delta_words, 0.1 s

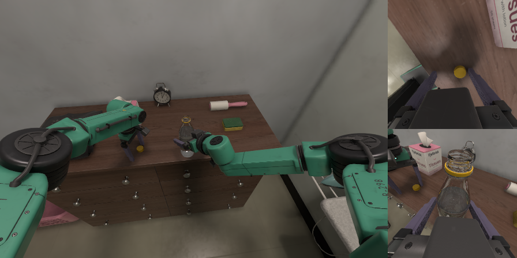R -34 499 441, -49 53 69, 82 0 58, 80. L -251 580 427, 0 100 0, 26 0 97, 80. Camera 600, 0 72 69, 100 0 0

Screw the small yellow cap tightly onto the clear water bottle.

R left 3 down 3 away 4 tipaway 0 L down 3 near 1 tipaway 0
